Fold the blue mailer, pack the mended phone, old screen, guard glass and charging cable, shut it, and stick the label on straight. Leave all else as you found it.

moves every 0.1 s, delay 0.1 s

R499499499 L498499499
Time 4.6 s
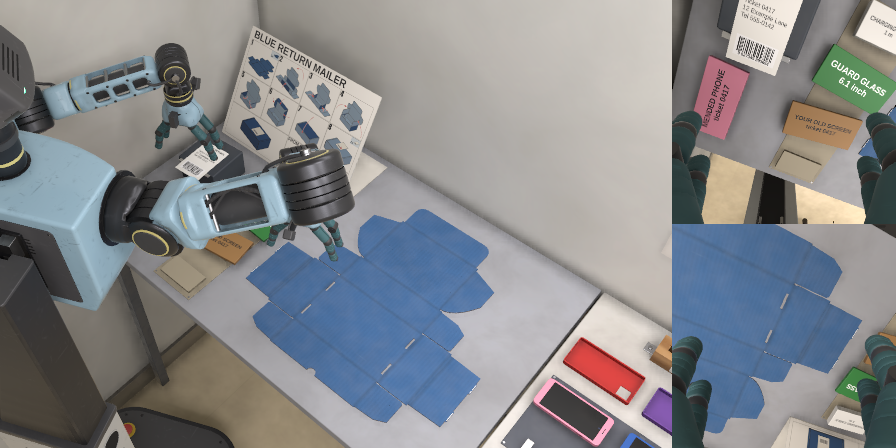C550 R483793487500600500404500528112t519434631i519566631m481566631r481434631e492689428 L416793557500600500596500472112t519566631i519434631m481434631r481566631e344747531

R499502499 L498502499
R499508499e501510501 L499508499e502508500
R498517499e501519501 L499518499e502517500
R499526499e501528501 L499527499e502526499
R499532500e503533502 L499533500e501530499
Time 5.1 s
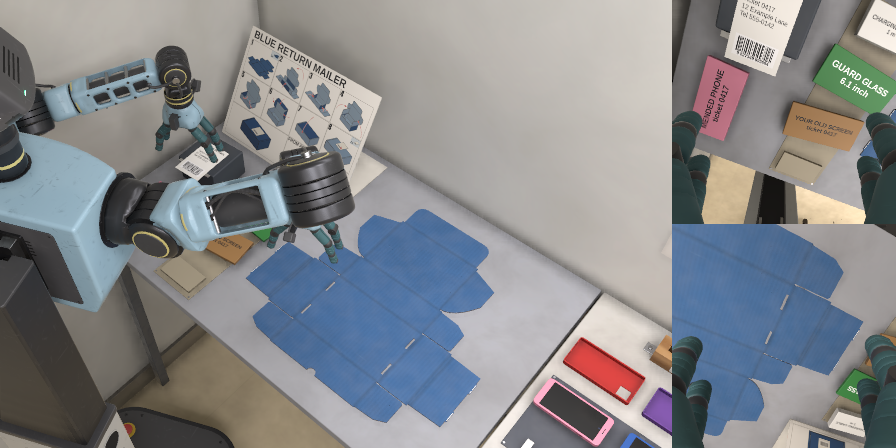C550 R483796487500600500404500528112t519434631i519566631m481566631r481434631e492694428 L416797557500600500596500472112t519566631i519434631m481434631r481566631e344751531

R499532500e503533502 L498532500e501530499
R498530499e502531501 L498530499e501528499
R498526499e501528500 L498526499e501526500
R498523498e499526499 L498523499e501525500
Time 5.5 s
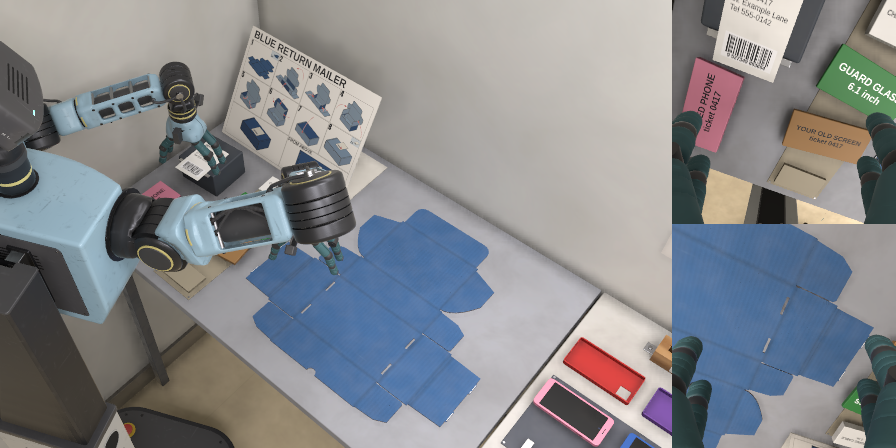C550 R483807487500600500404500528112t519434631i519566631m481566631r481434631e492703429 L416807557500600500596500472112t519566631i519434631m481434631r481566631e344761530

R499517499e498521498 L498517499e501521501
R499509499 L499509499
hold
hold
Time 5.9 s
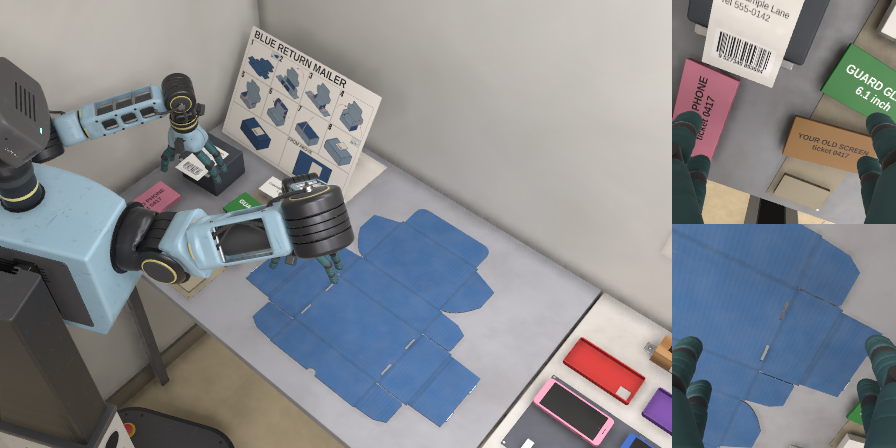C550 R483812487500600500404500528112t519434631i519566631m481566631r481434631e492708428 L416813557500600500596500472112t519566631i519434631m481434631r481566631e344766531

hold
hold
B499496497
B498489492
B496481487
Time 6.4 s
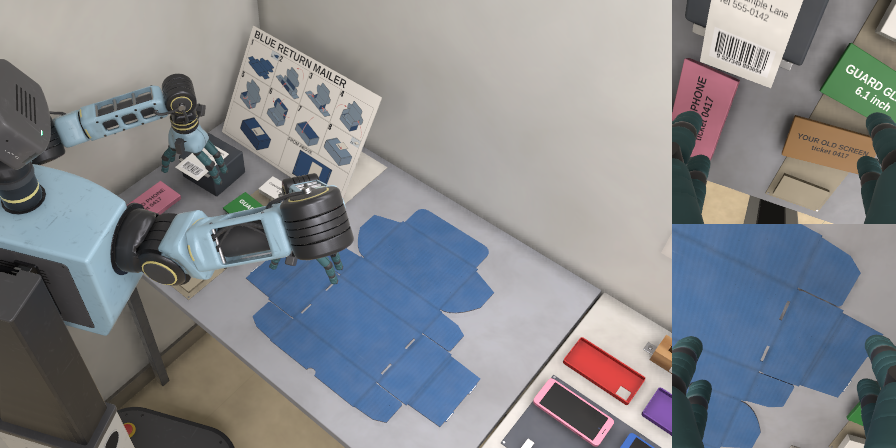C550 R484812486500600500404500529112t519434631i519566631m481566631r481434631e493708426 L417813557500600500596500472112t519566631i519434631m481434631r481566631e347766530

B494473481
B492465475
B490458470
B488452466
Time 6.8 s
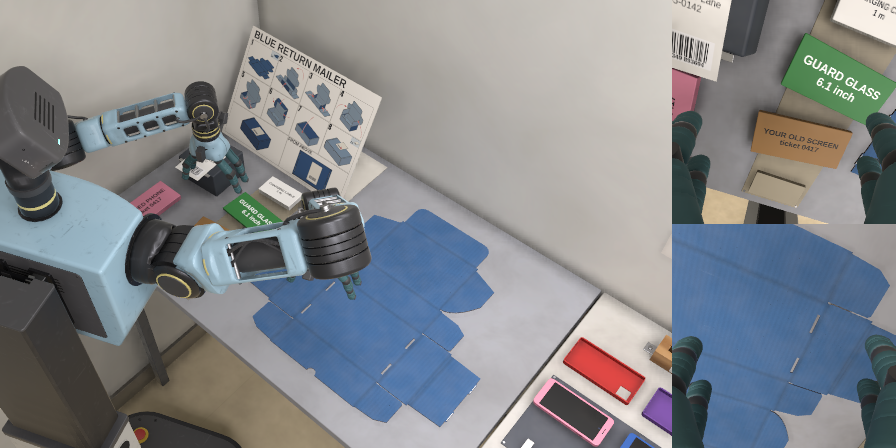C550 R498812473500600500406500534112t519434631i519566631m481566631r481434631e504708411 L435813547500600500594500466112t519566631i519434631m481434631r481566631e366766524

B487447463
B486444460
L499499499 B486441458
B485440457
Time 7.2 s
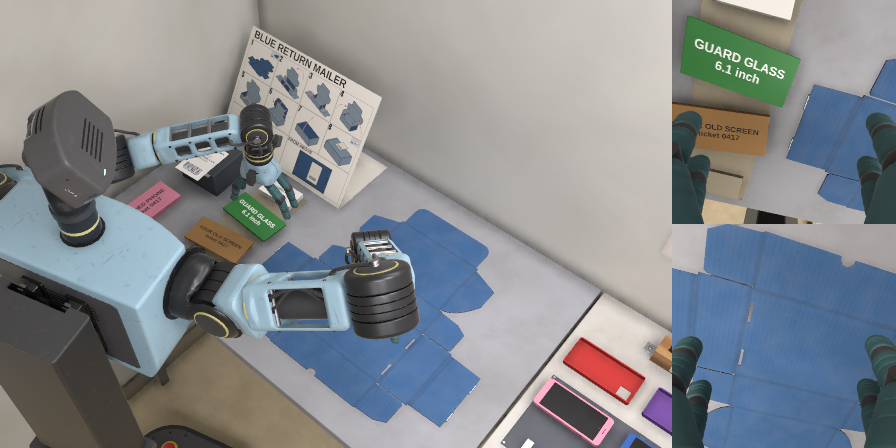C550 R521812447500600500410500545112t519434631i519566631m481566631r481434631e520708383 L467813527500600500590500456112t519566631i519434631m481434631r481566631e396766512

B485440457
B485441458
B486443459
B487447462
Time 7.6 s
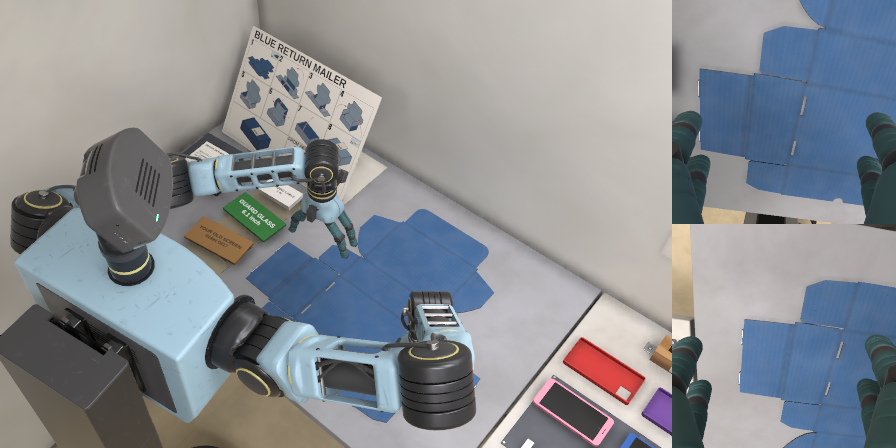C550 R543812414500600500417500555112t519434631i519566631m481566631r481434631e534708352 L499813501499600500584500445112t519566631i519434631m481434631r481566631e426766495

B489452465
B490458470
B492464475
B494471480
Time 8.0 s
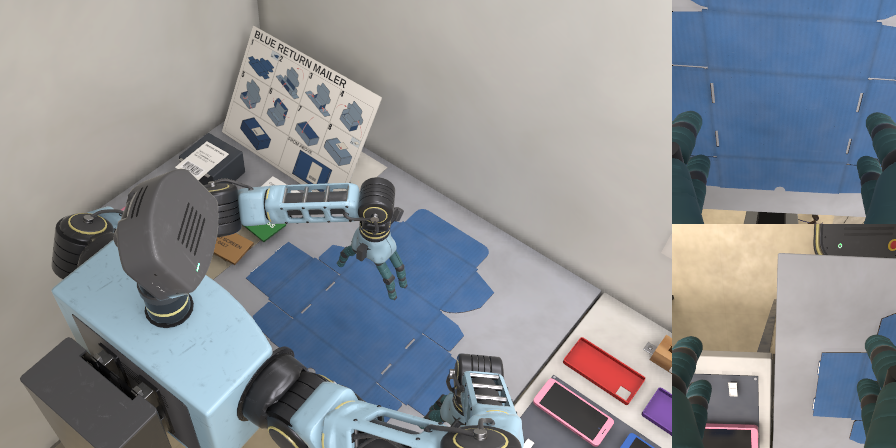C550 R557812387500600500422500563112t519434631i519566631m481566631r481434631e542708328 L522813478499600500578501437112t519566631i519434631m481434631r481566631e447766480

B496479485
B497488491
hold
hold
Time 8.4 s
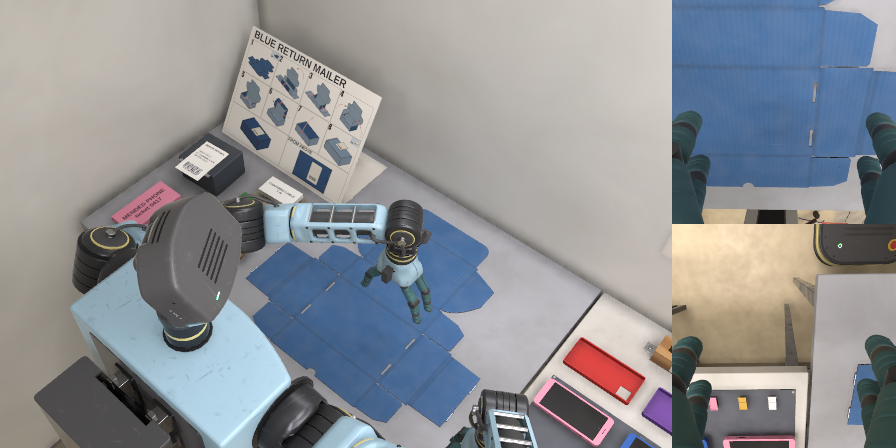C550 R561812376500600500425500566112t519434631i519566631m481566631r481434631e544708320 L530813468499600500575501434112t519566631i519434631m481434631r481566631e453766475

hold
hold
hold
hold
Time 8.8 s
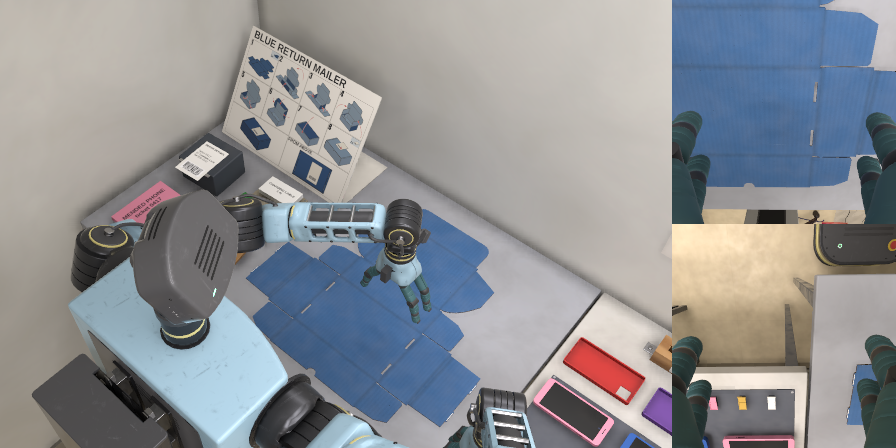C550 R561812377500600500425500566112t519434631i519566631m481566631r481434631e544708320 L529813469500600500575500434112t519566631i519434631m481434631r481566631e454766475

hold
hold
hold
B506501500
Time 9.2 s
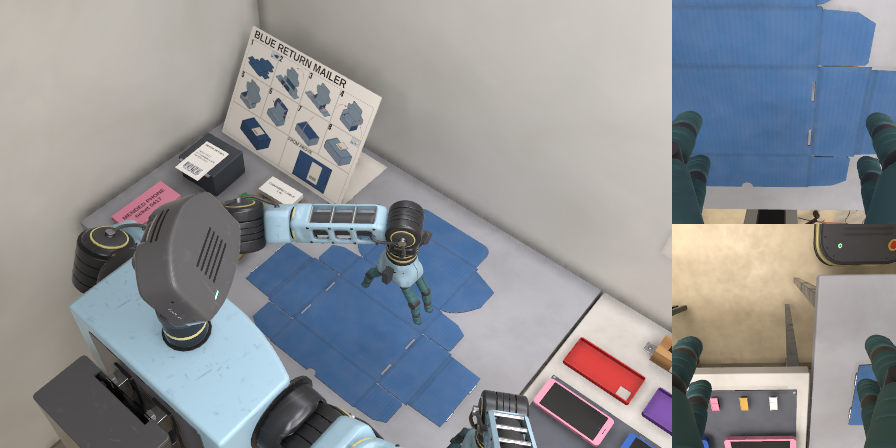C550 R561812377500600500425500566112t519434631i519566631m481566631r481434631e544708320 L530813469500600500575500434112t519566631i519434631m481434631r481566631e454766475

B518503500
B531506500
B538508500
B539508500
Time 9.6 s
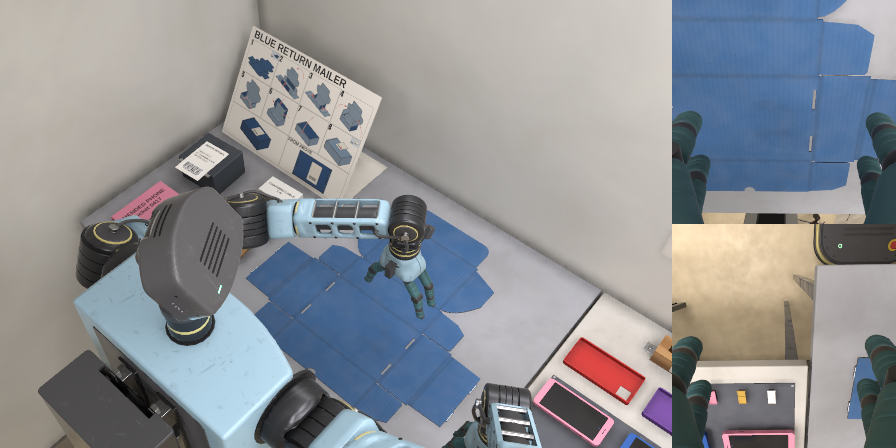C550 R565812383500600501425500566112t519434631i519566631m481566631r481434631e549709330 L534812475500600501575500434112t519566631i519434631m481434631r481566631e459766485

B533506500
B521504500
hold
hold
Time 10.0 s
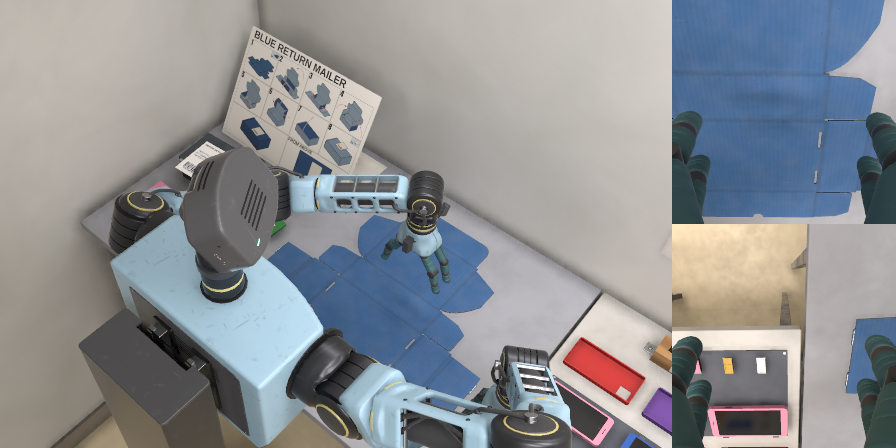C550 R572812396500600499425500566112t519434631i519566631m481566631r481434631e554708338 L541813488499600499575500434112t519566631i519434631m481434631r481566631e464766493

hold
L499500501
hold
hold
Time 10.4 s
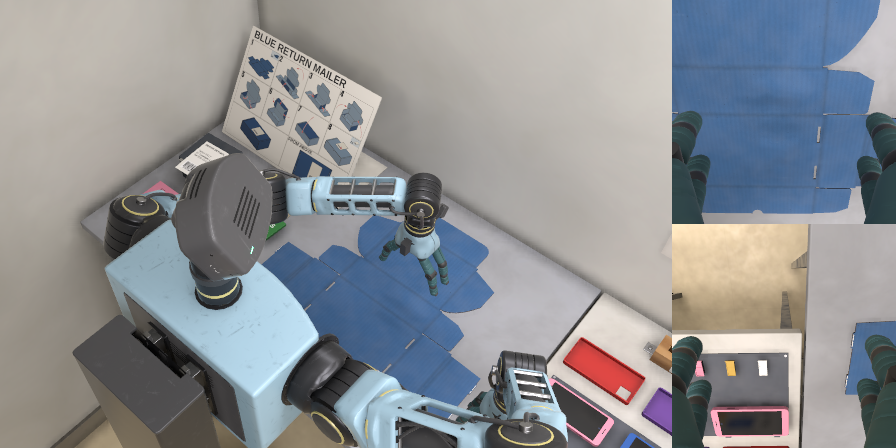C550 R571812394500600500425500566112t519434631i519566631m481566631r481434631e554709338 L540812486500600500575500434112t519566631i519434631m481434631r481566631e464766493

hold
hold
hold
hold
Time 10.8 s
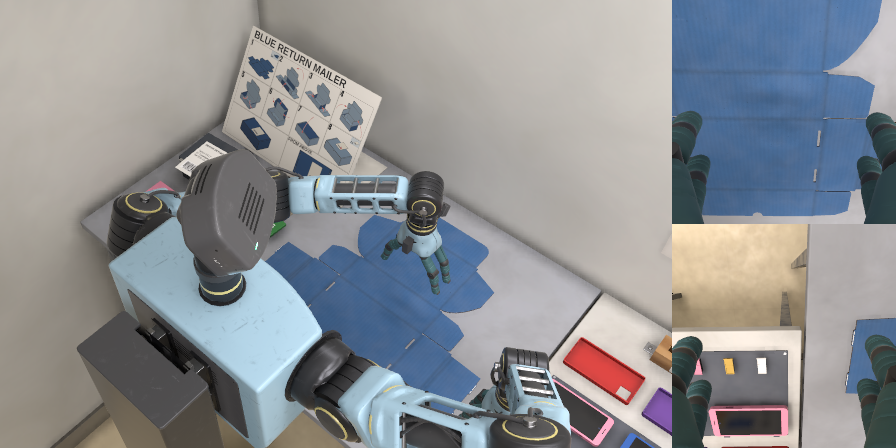C550 R571812395500600500425500566112t519434631i519566631m481566631r481434631e554708338 L540813487500600500575500434112t519566631i519434631m481434631r481566631e464766493

hold
hold
hold
hold
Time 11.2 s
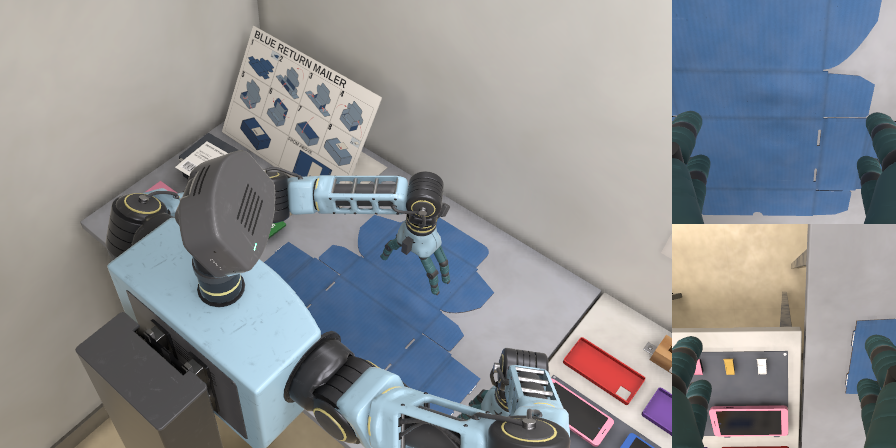C550 R571812395500600500425500566112t519434631i519566631m481566631r481434631e554708338 L540813487500600500575500434112t519566631i519434631m481434631r481566631e464766493

hold
hold
hold
hold
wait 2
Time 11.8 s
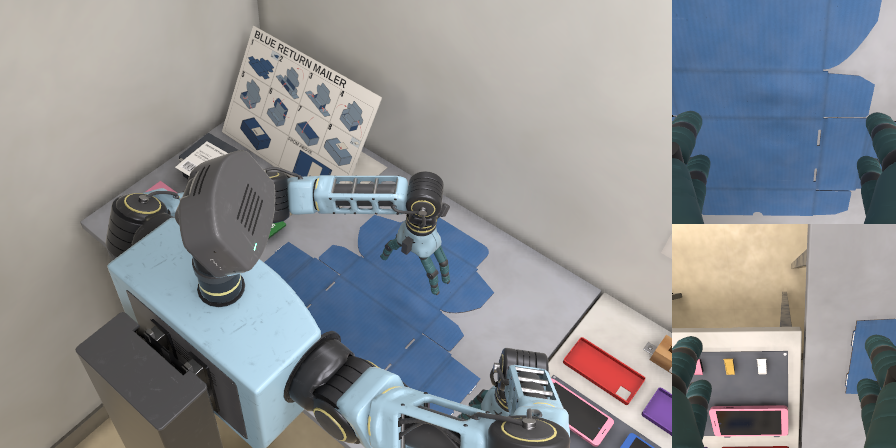C550 R571812395500600500425500566112t519434631i519566631m481566631r481434631e554708338 L540813487500600500575500434112t519566631i519434631m481434631r481566631e464766493

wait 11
R497501509t500504500i500496500m500496500r500504500 L490502505t500495500i500505500m500505500r500495500
R495503517t500512500i500488500m500488500r500512500 L484504509t500488500i500512500m500512500r500488500
R495503517t500512500 L484504509t500488500i500512500m500512500r500488500
Rt500511500i500489500m500489500r500511500 Lt500489500i500511500m500511500r500489500
Rt500511499i500490499m500490499r500510499 Lt500489500i500511500m500511500r500489500
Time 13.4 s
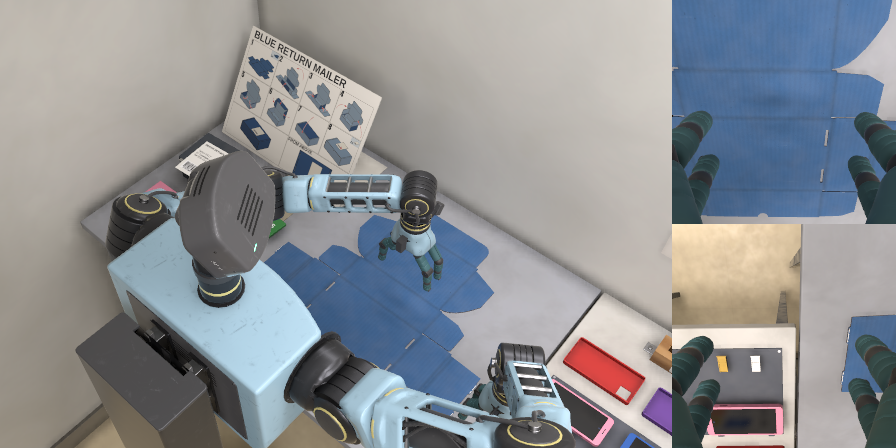C550 R570813399500600500425500566093t519446631i519555632m481555632r481445632e557713339 L536814489500600500575500434094t519554631i519445631m481445631r481555631e460768496

Rt500511496i500489498m500489498r500511498 L497500500t500489496i500511498m500511498r500489498
Rt500511490i500489493m500489493r500511493 Lt500489490i500511493m500511493r500489493
Rt500517482i500486486m500486486r500514486 Lt500484483i500513486m500513486r500487486
Rt500515484i500484483m500484483r500516483 Lt500485484i500516483m500516483r500484483
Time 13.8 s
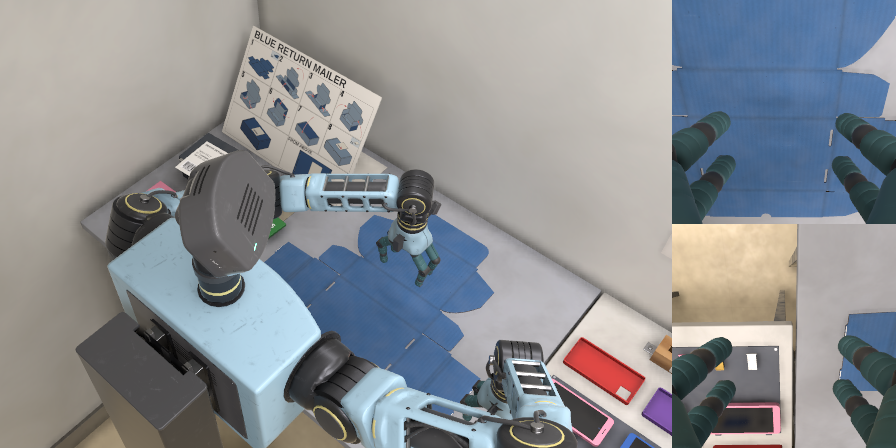C550 R570813399500600500425500566067t519460625i519543628m481543628r481457628e557713339 L536814489500600500575500434066t519540625i519458628m481458628r481542628e460768496

Rt500511488i500487485m500487485r500513485 Lt500489488i500513485m500513485r500487485
R497499500t500504496i500490490m500490490r500510490 L497499500t500496495i500510489m500510489r500490489
R497499500t500503498i500496496m500496496r500504496 Lt500498498i500504496m500504496r500496496
Ri500498497m500498497r500502497 Lt500498498i500502497m500502497r500498497
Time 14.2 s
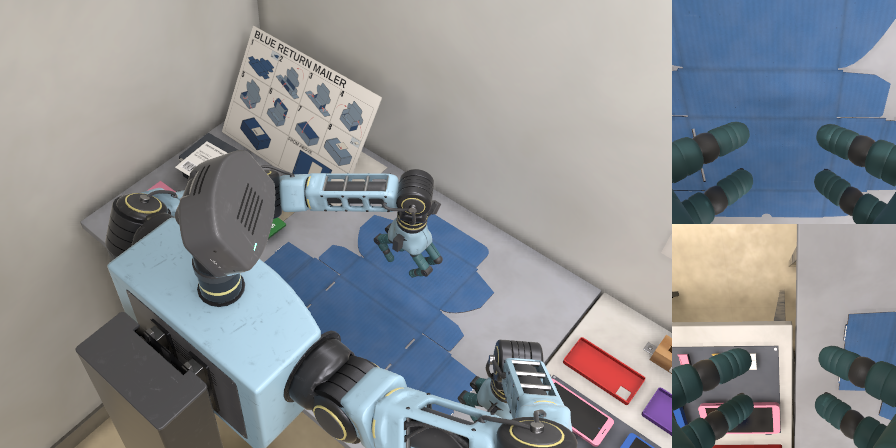C550 R570813400500600500425500566037t519473611i519527612m481527612r481473612e557713339 L536814489500600500575500434038t519527611i519473611m481473611r481527611e460768496

Rt500502499i500498499m500498499r500502499 L498499500i500503499m500503499r500497499
R498499500t500505497i500491496m500491496r500509496 Lt500494497i500509496m500509496r500491496
Rt500501499i500497499m500497499r500503499 Lt500498499i500503499m500503499r500497499
Rt500504497i500492496m500492496r500508496 Lt500501501i500499500m500499500r500501500
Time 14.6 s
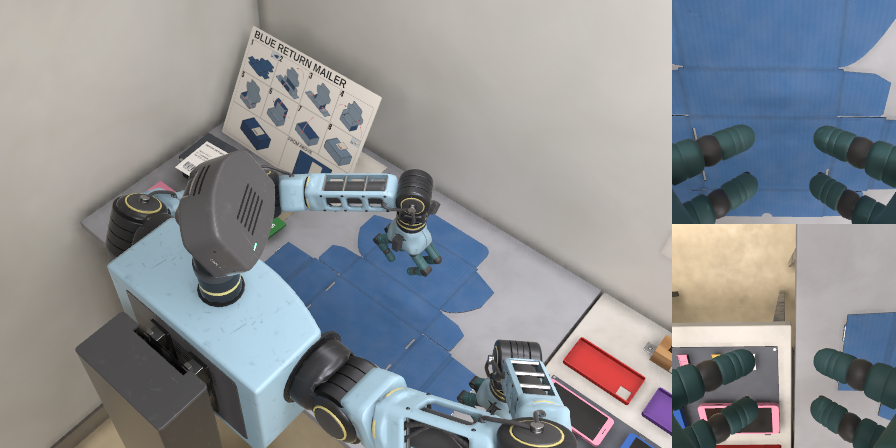C550 R570813400500600500425500566029t519477609i519522609m481522609r481478609e557713339 L535814489500600500575500434029t519523608i519478609m481478609r481522609e460768496

Rt500497501i500504501m500504501r500496501 Li500496501m500496501r500504501
L498501497497500499500t500502501
L499504492493499498500
L499507486487497497500e495504502
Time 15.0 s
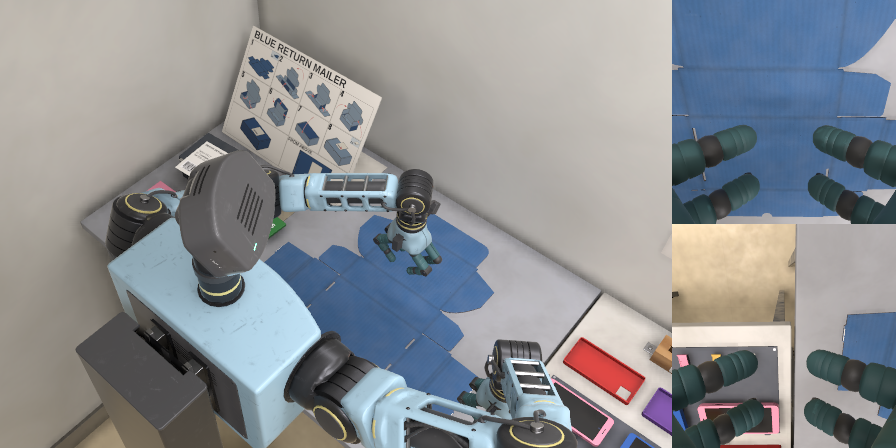C550 R570813400500600500425500566032t519476609i519523609m481523609r481477609e557713339 L536814489500600499575499434033t519525610i519476609m481476609r481524609e459769496

L499509479481496495500e492505505
L499510472475493494500e488506507
L500507466469490493500e485509507
L502502462462486492500e482512508
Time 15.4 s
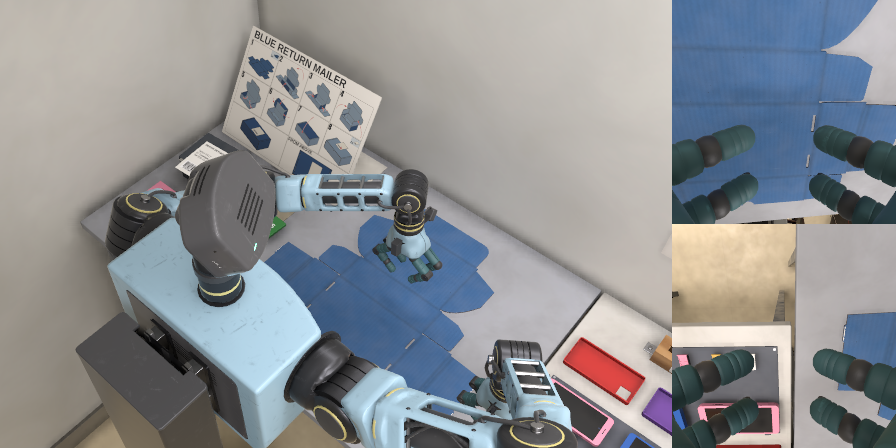C550 R570813400500600500425500566034t519475610i519525610m481525610r481475610e557713339 L536817481505597478578482440034t519525610i519475609m481475609r481525609e456771498

L504494461456482492500e478513508
L507485463451477492500e475514509
L513471469446471492500e473514509
L523455476443466492500e473512509
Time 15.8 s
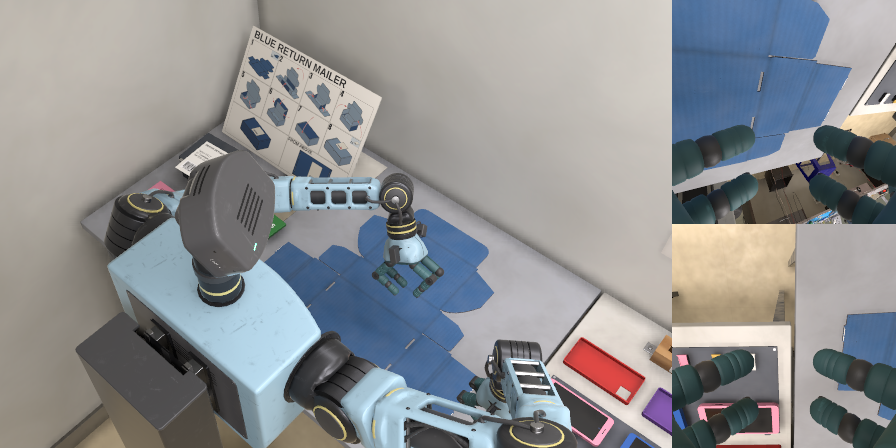C550 R570813400500600500425500566034t519475610i519525610m481525610r481475610e557713339 L538815468522576439584454472034t519525610i519475609m481475609r481525609e448775501

L533437485440460492500e475509509
L542424496437455495500e479505508
L546420510434451501500e482502507
L546429525433450508500e486500507
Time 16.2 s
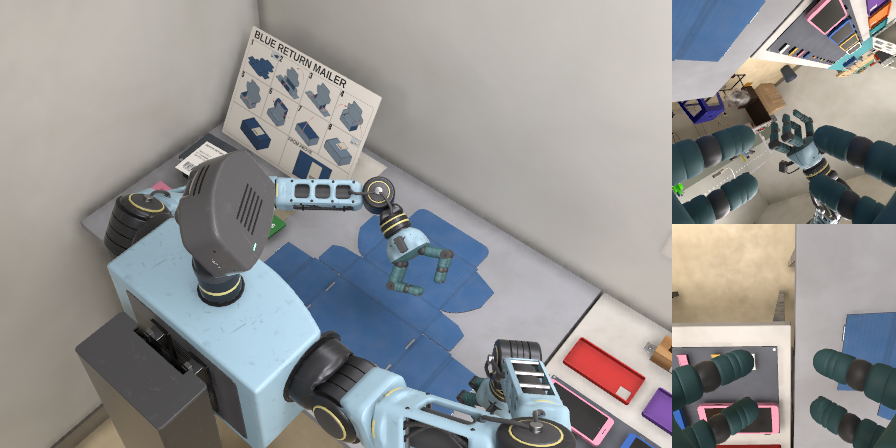C550 R570813400500600500425500566034t519475610i519525610m481525610r481475610e557713339 L550794462557526422577452541034t519525610i519475609m481475609r481525609e441776504

L540448535434450517500e489499506
L532473537437453525500e493496506
L522499531443456532500e497494505
L508527529450458538500e497492506
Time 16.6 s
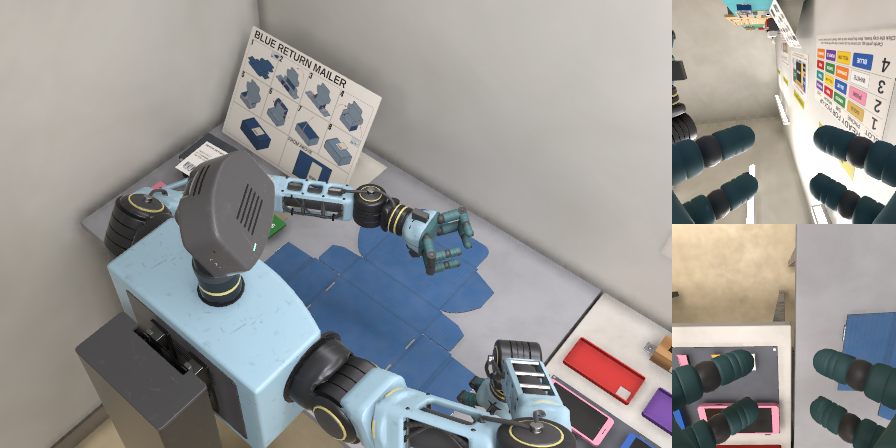C550 R570813400500600500425500566034t519475610i519525610m481525610r481475610e557713339 L565777473590495457543513589034t519525610i519475609m481475609r481525609e439774506

L489554540460458545500e492492508
L465575565472457550500e481493511
L438587587483461554500e469493514
L415588592490469556500e461494514
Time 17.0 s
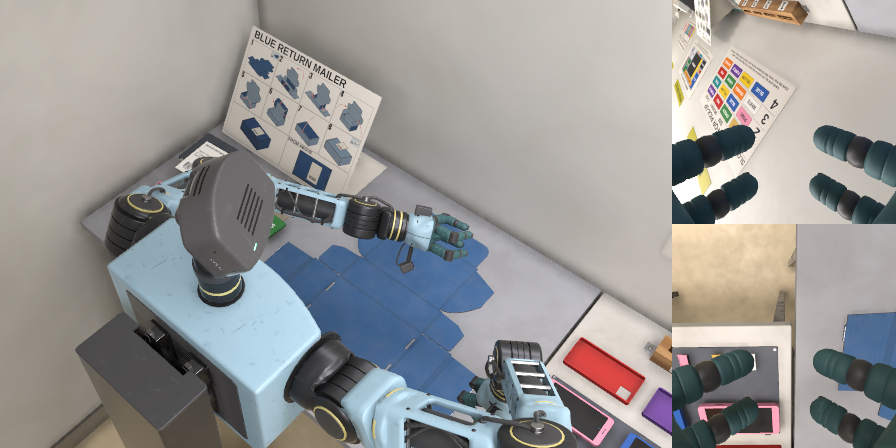C550 R570813399500600500425500566034t519475610i519525610m481525610r481475610e557713339 L562794489595531499482558580034t519525610i519475609m481475609r481525609e433772510

L399579581491480555500e458494512
L393565559489490552500e460492510
L396548538486497547500e463491508
L403533520484503540500e468491506
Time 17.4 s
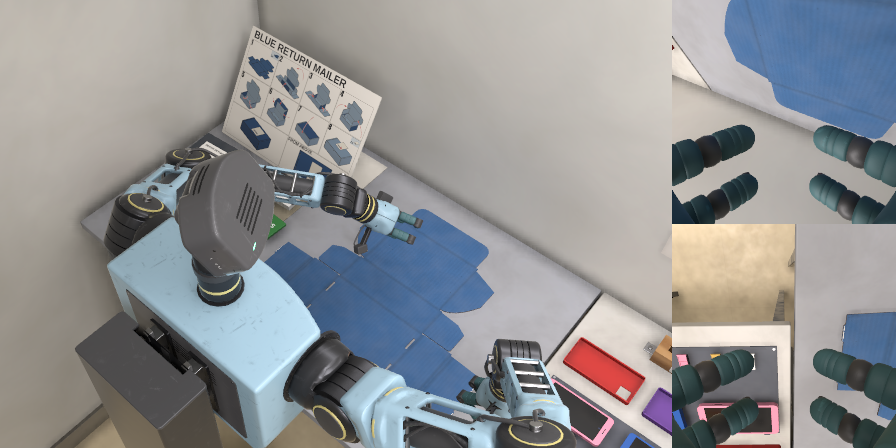C550 R570813400500600500425500566034t519475610i519525610m481525610r481475610e557713339 L531820515561578511436541565034t519525610i519475609m481475609r481525609e419770513

L415520508483506533500e473492504
L428511500483508527500e478493502
L443504497485508520500e484495501
L458501496488506514500
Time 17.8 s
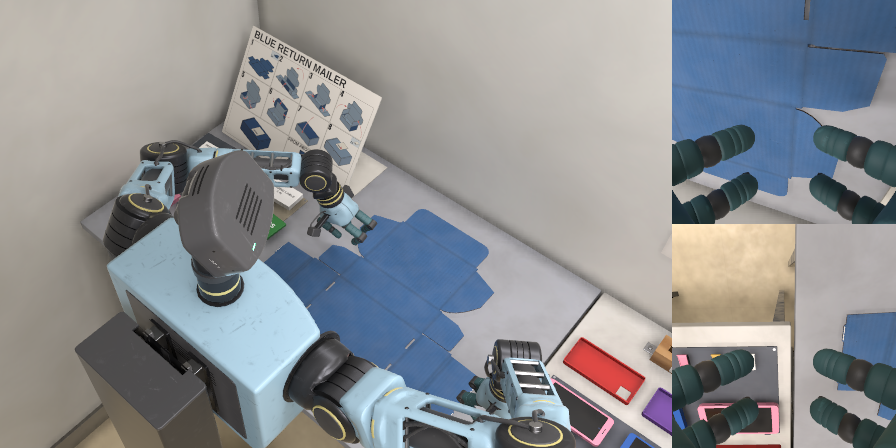C550 R570813400500600500425500566034t519475610i519525610m481525610r481475610e557713339 L503827517530595493427528563034t519525610i519475609m481475609r481525609e410768514

L473499496492504509500
L485499498
hold
hold
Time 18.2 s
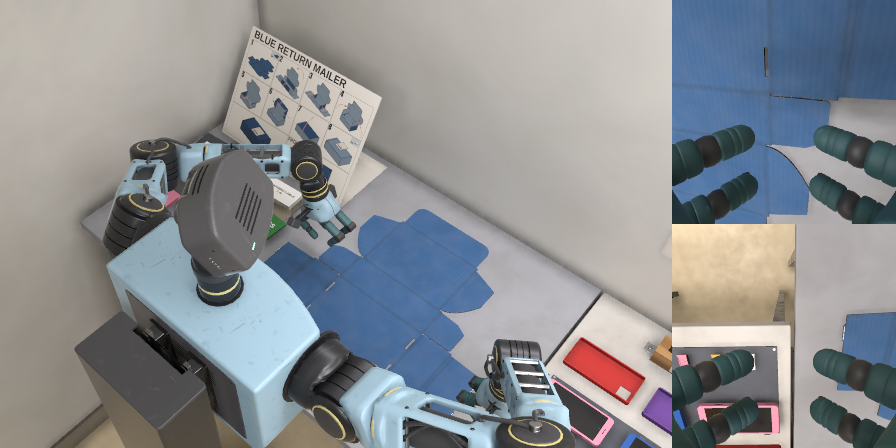C550 R570813400500600500425500566034t519475610i519525610m481525610r481475610e557713339 L495827516520596483427526563034t519525610i519475609m481475609r481525609e408767514

hold
L499499499
hold
R498500501501500500500
R493502506504500503500
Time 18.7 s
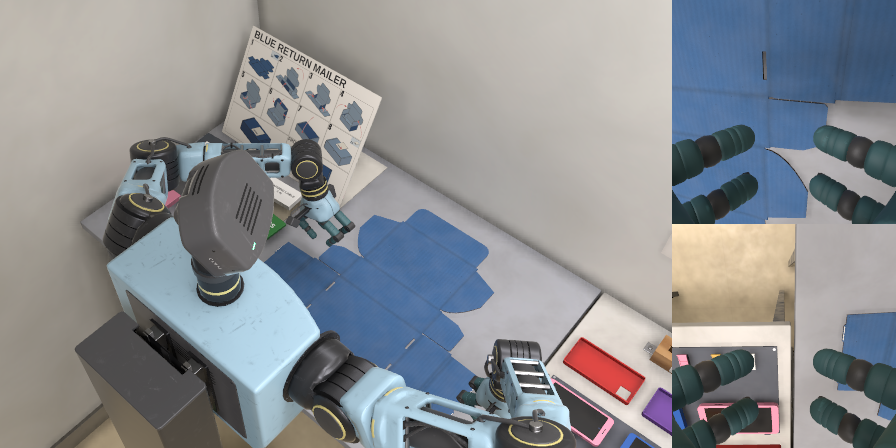C550 R570813400500600500425500566034t519475610i519525610m481525610r481475610e557713339 L494827516520597483427526563034t519525610i519475609m481475609r481525609e408767514

R485504517511500508500
R475506533520500514500e504522492
R466504551530501519500e505531489
R461498569541503522500e505541486
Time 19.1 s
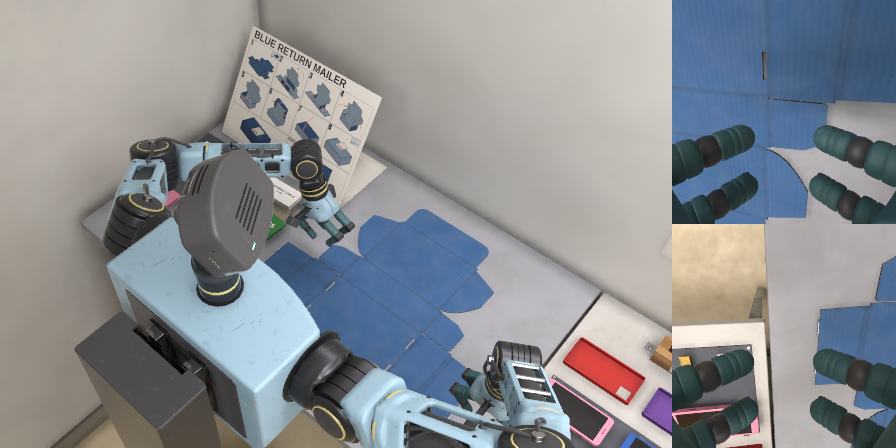C550 R563815409488598517426479564034t519475610i519525610m481525610r481475610e558718337 L494827516520597483427526563034t519525610i519475609m481475609r481525609e408767514

R462487585551507523500e505553487
R471475596558513522500e505563491
R486465601561522519500
R504463598557532516500
